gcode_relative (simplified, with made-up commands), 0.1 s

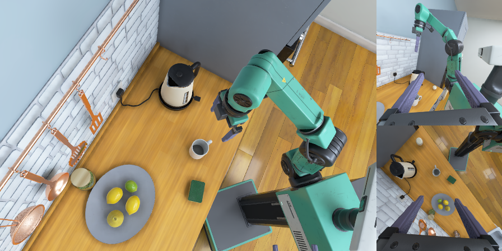R 346 -369 1526, 0 0 -100, 0 100 0, 80. L 285 -7 1541, -32 -95 -7, -90 27 35, 80. Camera 612 -203 2244, -23 -24 -94, -94 32 15

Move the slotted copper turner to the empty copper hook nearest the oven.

T1 G91 G1 X0.1 Y-0.5 Z0.4
T2 G91 G1 X0.2 Y-0.5 Z0.5
